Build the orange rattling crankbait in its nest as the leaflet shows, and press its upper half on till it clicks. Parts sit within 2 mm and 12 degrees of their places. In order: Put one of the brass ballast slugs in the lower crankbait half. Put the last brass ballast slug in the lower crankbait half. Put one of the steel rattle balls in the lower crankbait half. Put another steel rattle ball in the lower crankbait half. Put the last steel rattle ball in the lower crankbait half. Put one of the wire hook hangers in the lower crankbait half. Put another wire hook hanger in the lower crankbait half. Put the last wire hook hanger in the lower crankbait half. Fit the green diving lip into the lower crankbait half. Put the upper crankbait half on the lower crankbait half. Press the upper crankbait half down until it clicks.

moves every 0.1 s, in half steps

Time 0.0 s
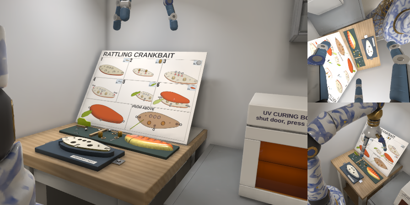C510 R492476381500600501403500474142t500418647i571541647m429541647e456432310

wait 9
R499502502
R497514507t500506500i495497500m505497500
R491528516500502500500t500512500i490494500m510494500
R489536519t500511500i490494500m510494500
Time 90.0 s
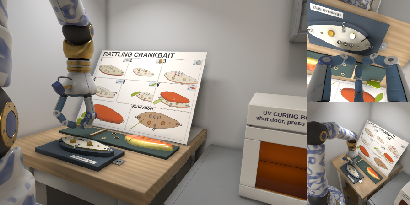C510 R452543400501600499421501561018t500483632i515509633m485508633e447437333

R477502584501418503500
R476500588502418501500
R475500590502432501500
R475502590502454501500
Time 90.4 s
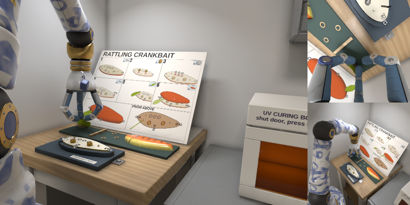C510 R447543419500600499400501507018t500483632i515509633m485509633e445444348

R480504574502474501500
R487510549
R492508527
R498504510
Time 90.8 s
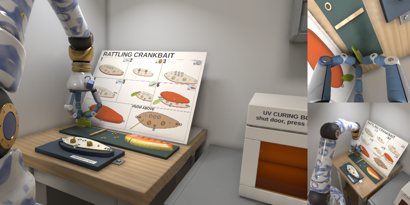C510 R444545431500600499400500495018t500483632i515509633m485509633e444451357

hold
hold
hold
R502510496
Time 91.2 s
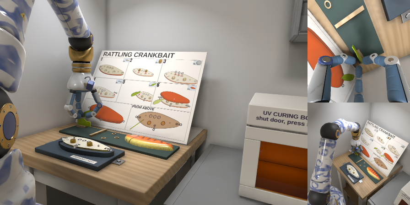C510 R444545432500600499400500495018t500483632i515509633m485509633e444451357

R502520495
R502522496
R501518498
hold
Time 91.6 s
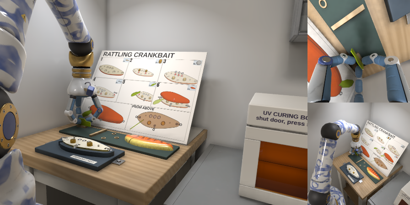C510 R444550431500600499400500495018t500483632i515509633m485509633e444452358

hold
hold
Rt500505500i496497500m504497500
hold
Rt500505500i495497500m504497500
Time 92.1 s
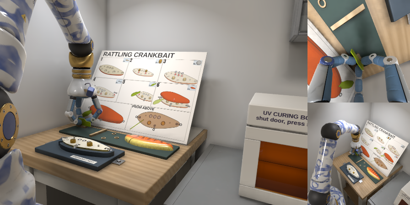C510 R444550431500600499400500495011t500486632i512507633m488507633e444452358

Rt500504500i495498500m505498500
Rt500504500i495498500m505498500
Rt500504500i495497500m505498500
Rt500499500i500500499m505497499
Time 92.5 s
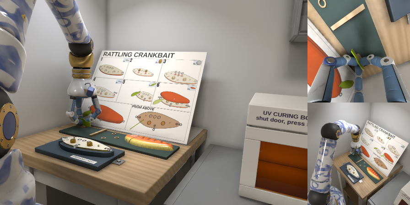C510 R444550431500600499400500495003t500490633i509505634m492504634e444452358

Rt500501499i497498497m503499498
Rt500503497i495497495m504499496
Rt500503498
Ri495497497m504499497
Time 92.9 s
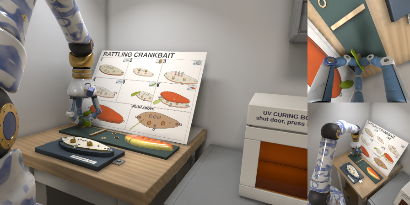C510 R444550431500600499400500495002t500491632i509505633m493503632e444452358

hold
hold
R500498500
R500496500
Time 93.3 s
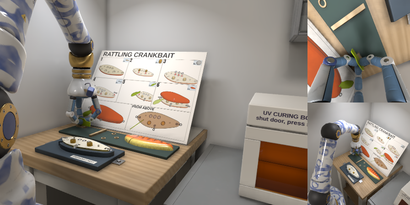C510 R444550431500600499400500495002t500491632i509505633m493503632e444452358

R500490500
R501486498
R501476494
R499466482500496500500
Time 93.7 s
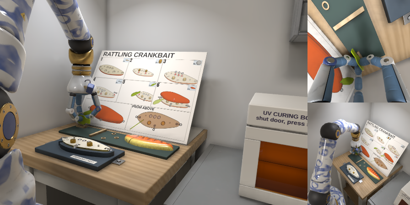C510 R444547430500600500400500495002t500491632i509505633m493503632e444450357

R496468450500480500500
R492478420500462500500
R491488399499446502500
R490496390497434501500
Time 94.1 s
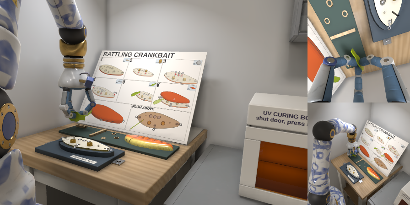C510 R442541414500600500405500469002t500491632i509505633m493503632e446441343

R489498388498432499500
R490500390498434499500
R492504402498448499500
R493510418497466501500
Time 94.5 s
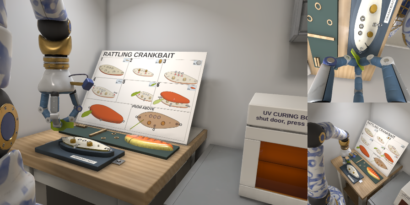C510 R440542391501600501429501429002t500491632i509505633m493503632e449434324

R495518447497482501500
R499522478
R499516493
R499504497498500499500
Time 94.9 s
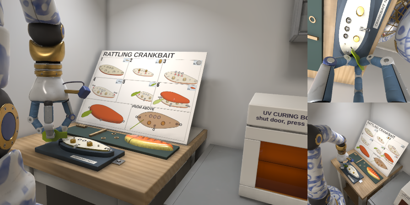C510 R439546384500600500435500424002t500491632i509505633m493503632e449433320

R500500500
hold
Ri494498497m503500499
hold
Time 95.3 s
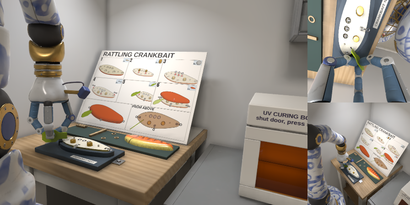C510 R439546384501600499435500424002t500491632i508505633m493503632e449433321

hold
hold
hold
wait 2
R503502503506498501500
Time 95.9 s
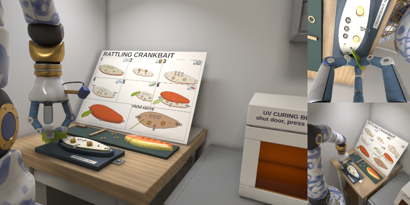C510 R439546384501600500435501424002t500491632i508505633m492503633e449433321

R505504504511496500500
R504504502
hold
hold
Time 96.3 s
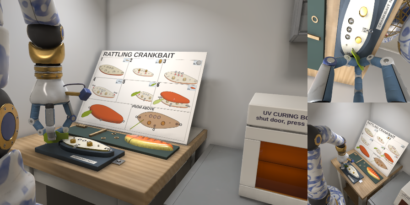C510 R440547384501600504437504423002t500491632i508505633m492503633e449433319

hold
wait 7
R499500502500502500500
hold
R500502500
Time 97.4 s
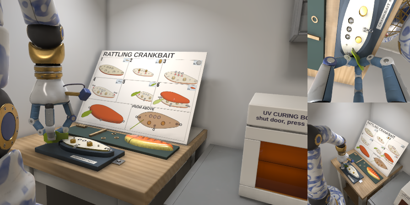C510 R440547385501600504436504423002t500491632i508505633m492503633e449433320

R501504498
R500506500
R502506501
hold
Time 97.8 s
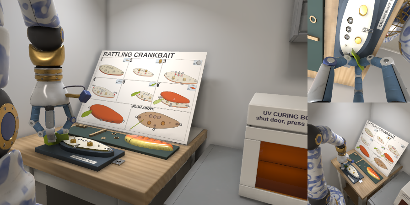C510 R440548385501600504436504423002t500491632i508505633m492503633e449433320

R500500500i496497497
hold
hold
Rm503500498
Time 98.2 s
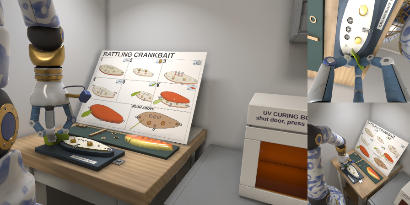C510 R440548385501600504436504423002t500491632i508505633m492503633e449433321

hold
hold
hold
hold
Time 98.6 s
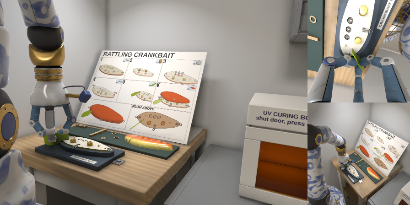C510 R440548385501600504436504423002t500491632i508505633m492503633e449433320

hold
hold
hold
hold
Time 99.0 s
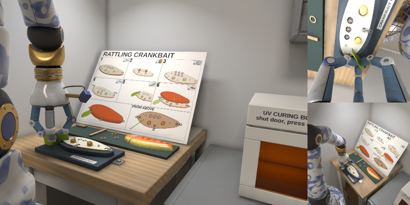C510 R440548385501600504436504423002t500491632i508505633m492503633e449433320

hold
hold
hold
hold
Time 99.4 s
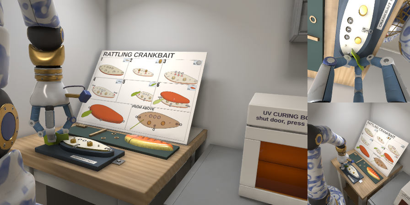C510 R440548385501600504436504423002t500491632i508505633m492503633e449433320

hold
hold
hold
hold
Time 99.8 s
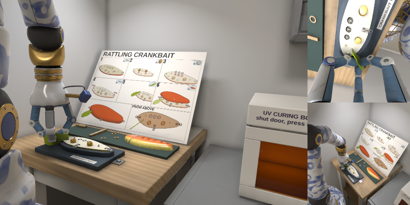C510 R440548385501600504436504423002t500491632i508505633m492503633e449433320

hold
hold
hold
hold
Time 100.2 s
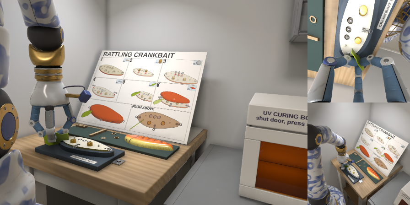C510 R440548385501600504436504423002t500491632i508505633m492503633e449433320

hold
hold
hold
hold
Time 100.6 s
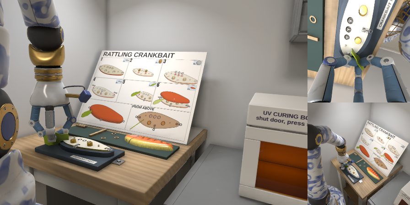C510 R440548385501600504436504423002t500491632i508505633m492503633e449433320

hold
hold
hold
Rt500501500m504501498
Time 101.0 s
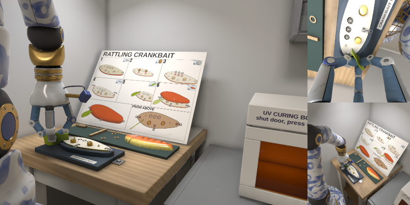C510 R440548385501600504436504423002t500491632i508505633m492503633e449433320

hold
hold
hold
hold
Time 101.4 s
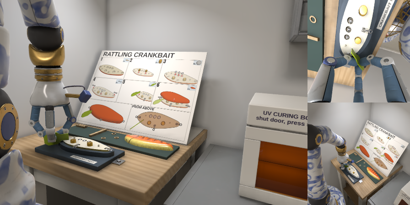C510 R440548385501600504436504423002t500491632i508505633m493503633e449433320

hold
hold
hold
hold
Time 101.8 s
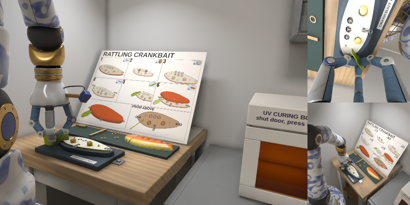C510 R440548385501600504436504423002t500491632i508505633m493503633e449433320

hold
hold
hold
hold
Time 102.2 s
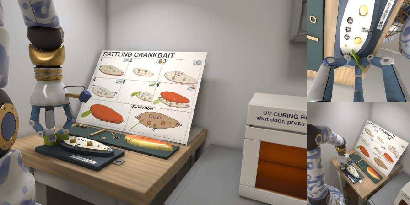C510 R440548385501600504436504423002t500491632i508505633m493503633e449433320

hold
R500498500
hold
R501498498
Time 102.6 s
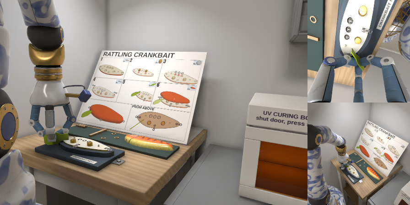C510 R440548384501600504436504423002t500491632i508505633m493504633e449433320

hold
hold
hold
hold
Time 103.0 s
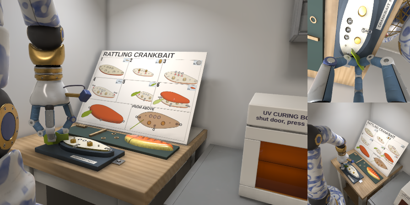C510 R440547384501600504436504423002t500491632i508505633m493504633e449433320

hold
hold
hold
hold
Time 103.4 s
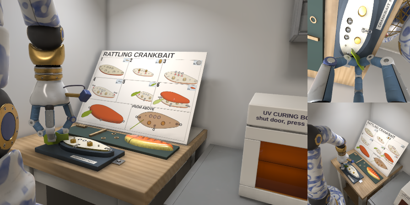C510 R440547384501600504436504423002t500491632i508505633m493504633e449433320

hold
hold
hold
hold
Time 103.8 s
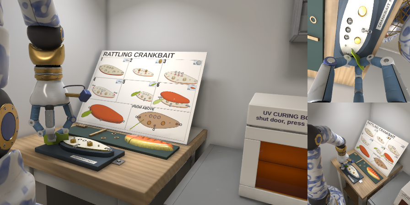C510 R440547384501600504436504423002t500491632i508505633m493504633e449433320

hold
hold
hold
hold
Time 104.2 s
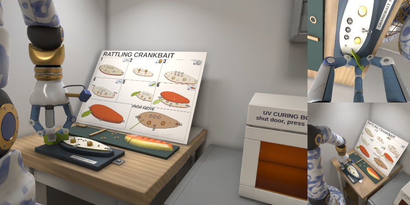C510 R440547384501600504436504423002t500491632i508505633m493504633e449433320

hold
Ri495498497m503500499
hold
hold
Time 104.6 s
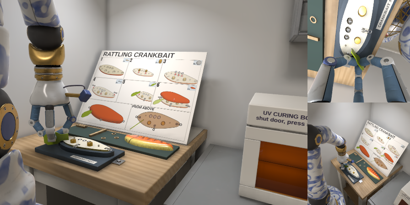C510 R440547384501600504436504423002t500491632i508505633m493503633e449433320

hold
hold
hold
hold
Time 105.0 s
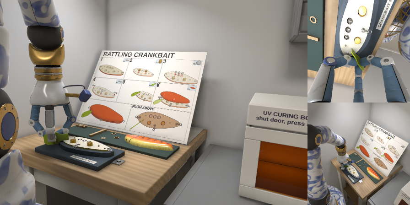C510 R440547384501600504436504423002t500491632i508505633m493503633e449433320

hold
hold
hold
hold
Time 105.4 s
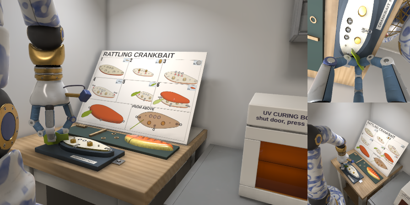C510 R440547384501600504436504423002t500491632i508505633m493503633e449433320

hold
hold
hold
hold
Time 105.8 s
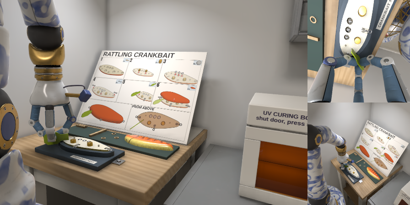C510 R440547384501600504436504423002t500491632i508505633m493503633e449433320

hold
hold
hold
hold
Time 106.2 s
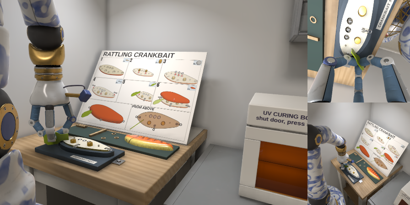C510 R440547384501600504436504423002t500491632i508505633m493503633e449433320

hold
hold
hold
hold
